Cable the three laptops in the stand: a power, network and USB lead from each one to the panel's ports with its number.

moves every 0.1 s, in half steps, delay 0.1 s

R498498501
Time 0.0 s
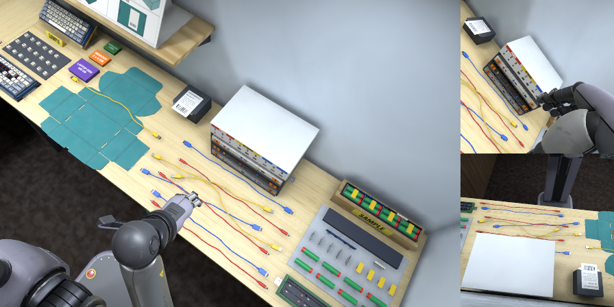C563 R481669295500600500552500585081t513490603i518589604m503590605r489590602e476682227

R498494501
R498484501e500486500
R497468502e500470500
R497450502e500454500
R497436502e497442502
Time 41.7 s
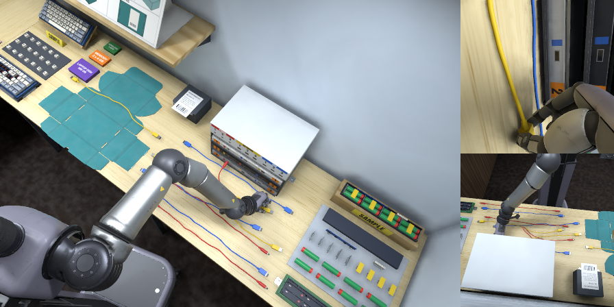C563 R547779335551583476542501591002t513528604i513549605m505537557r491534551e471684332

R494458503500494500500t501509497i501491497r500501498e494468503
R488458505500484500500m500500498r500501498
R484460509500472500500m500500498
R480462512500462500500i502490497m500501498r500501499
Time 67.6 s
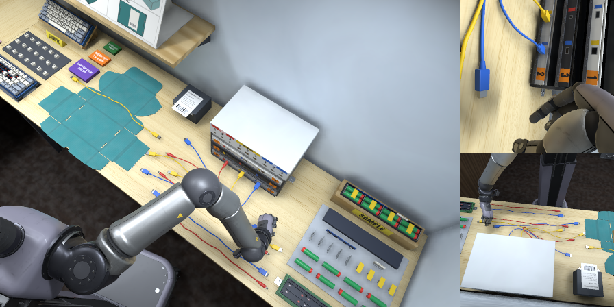C563 R551765312557582500501500600014t513521605i513558605m505537562r491534555e492667311

R521518450500544512500
R520522451503544511500
R518526455501540510500
R517526461502534508500
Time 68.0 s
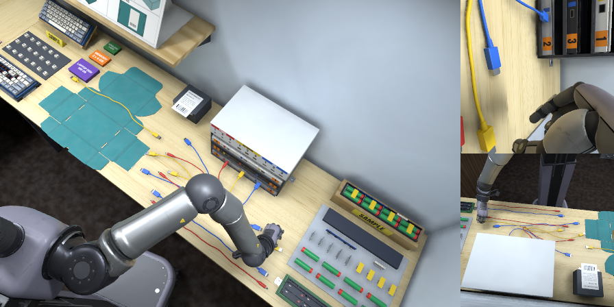C563 R554768304550586488523500597014t513521605i513558605m505537562r491534555e494668308

R512522470501528507500
R506514481
hold
hold
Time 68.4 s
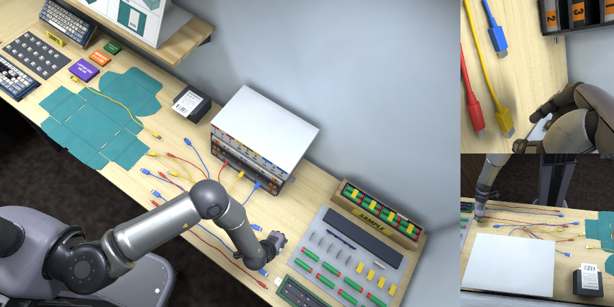C563 R557772298543588481540501592014t513521605i513558605m505537562r491534555e496670306

hold
R489506508498502492500
R480514512496506486500
R476520514493506485500
R477520513493506487500
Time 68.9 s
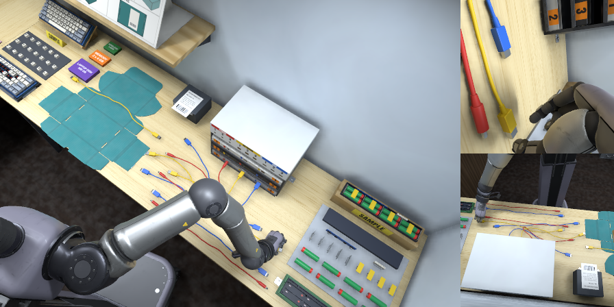C563 R556774299546586479541500591014t513521605i513558605m505537562r491534555e495672308

R485520507496504491500
R489520503498502495500
R496520500
R497520501
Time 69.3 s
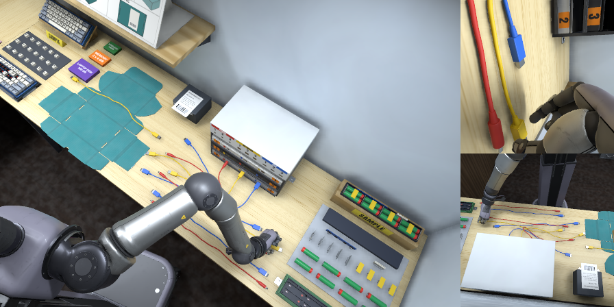C563 R553777300550583475544500590014t513521605i513558605m505537562r491534555e493676312

R497514501
hold
hold
hold
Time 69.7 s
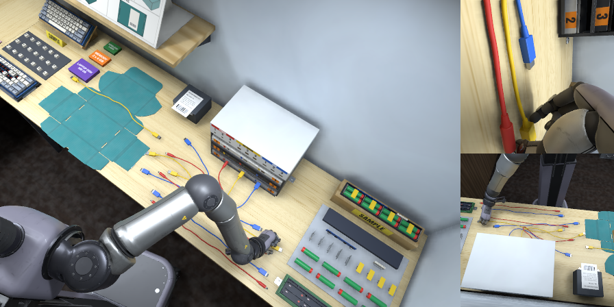C563 R553780300551583475544500590014t512521605i512558605m505537562r491534555e493678312

Rt501505500i500497500
Rt501506500i500496500
hold
Rt501506500i501495500
Rt501506500i501495500
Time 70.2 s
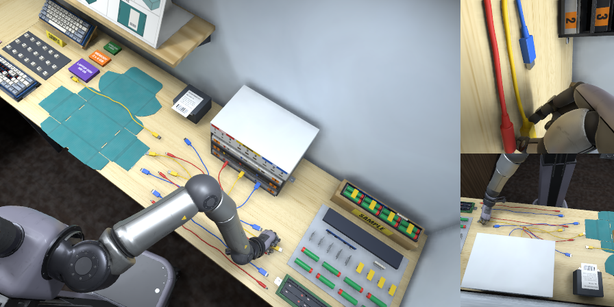C563 R553780300551583475544500590009t512524605i512556605m505536562r491534555e493679312

Rt501506500i501495500
Rt501506500i501494500
Rt501503500i501493500
Rt501509497i501490497
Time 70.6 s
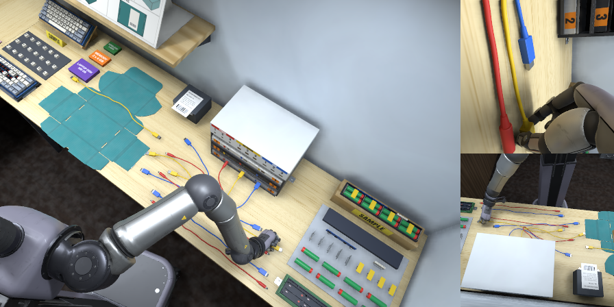C563 R553780301551583476544500590003t512529605i513554606m505536562r491534555e493678312

Rt502517493i503482493m500500497r500500498
Rt503524489i505476489
Rr500500497
Ri505476489m500500497
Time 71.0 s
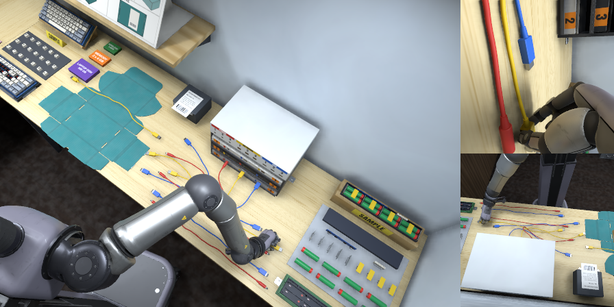C563 R553780301551583476544500590000t512531604i513552606m505537560r491534553e493678312

R499494497r500500498
R499484497m500500497r500500498
R498470499
R495456504500498500500t502517494i503483494m500500497r500500498
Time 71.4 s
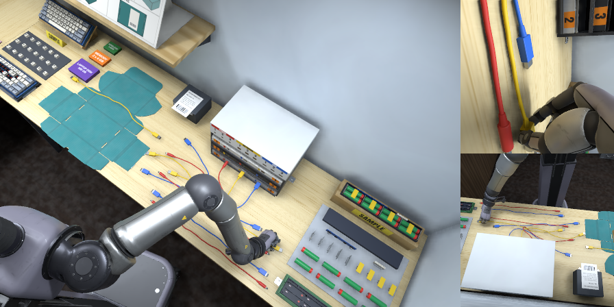C563 R553779300550583475544500590001t512531604i513552606m505537557r491534551e493678312

R485448515500488500500t501511496i502488496r500501498
R476444528500478500500m500500498
R463444543500466500500m500501498r500501498
R454444555500458500500
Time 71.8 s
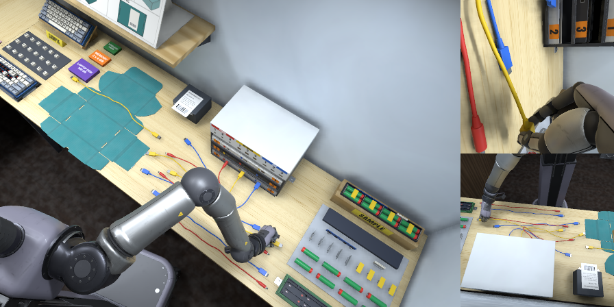C563 R551770303552583479537500593002t512530605i513552606m505537554r491535549e491671313

R448448563500454500500
R445454568500452500500
R443462571500452500500r500501499
R441468575500452500500
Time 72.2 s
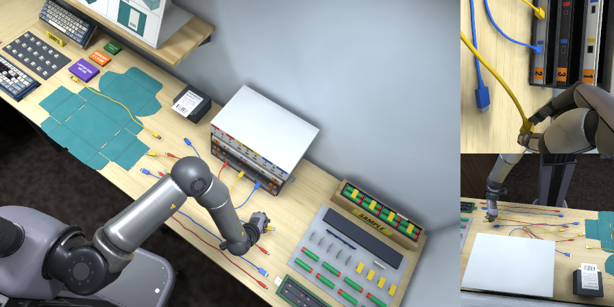C563 R543762314556583493511500599002t512530605i513552606m505538553r491535548e487663317

R438474576500452500500
R436480579500452500500
R436484579500452500500
R435486581500454500500
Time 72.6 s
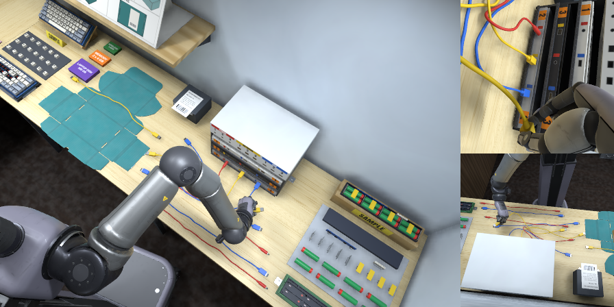C563 R533758328556583509483501599002t512530605i513552606m505538553r491536547e481659321

R437488582499454502500
R436490584499452502500
R436490584500452500500
R436490584500452500500
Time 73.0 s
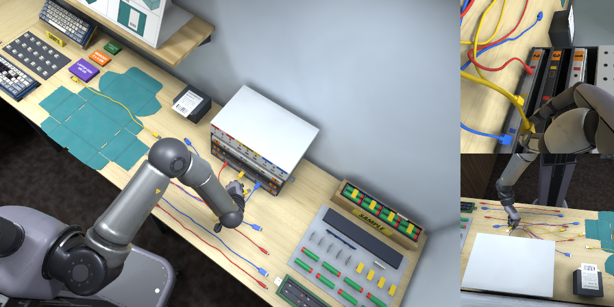C563 R522757342551583523457501590002t512530605i513552606m505538553r491536547e475657325

R437490582500452500500
R437488582502452501500
R439488578502454501500
R444486574500456500500
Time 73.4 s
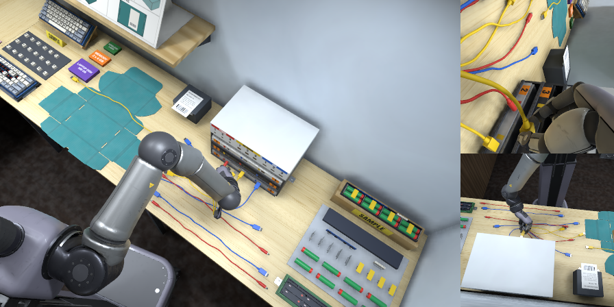C563 R512755356542583536434501575002t512530605i513552606m505538553r491536547e469657328

R452486563500462500500
R461486550500470500500
R475490530
hold
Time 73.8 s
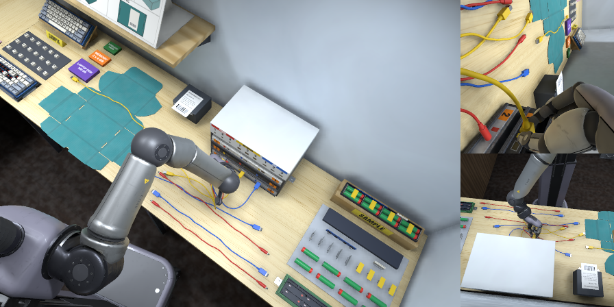C563 R504753367534583544420501560002t512530605i513552606m505538553r491536547e464657331

hold
R497498501500498500500
hold
hold
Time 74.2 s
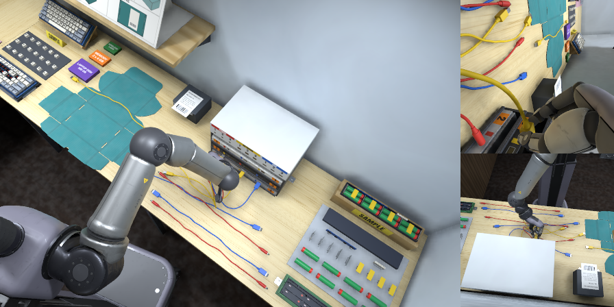C563 R503753368533583545418501558002t512530605i513552606m505538553r491536547e464657331

hold
R502522505
R506544510
R508554514
R509548512
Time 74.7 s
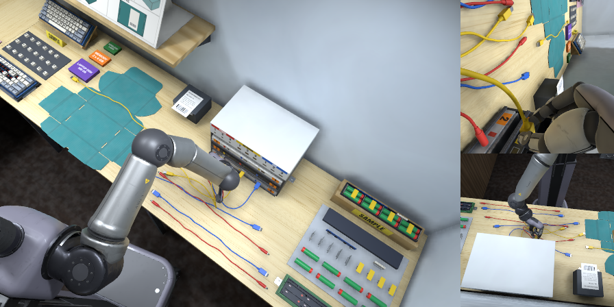C563 R504756369532583545418501558002t512530605i513552606m505538553r491536547e465660331

R508532514
R508516514
hold
R502500505
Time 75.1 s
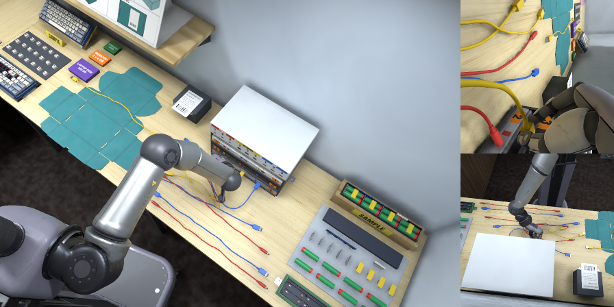C563 R506763371532583545418501558002t512530605i513552606m505538553r491536547e467666332

hold
hold
hold
R500494500
R504492502
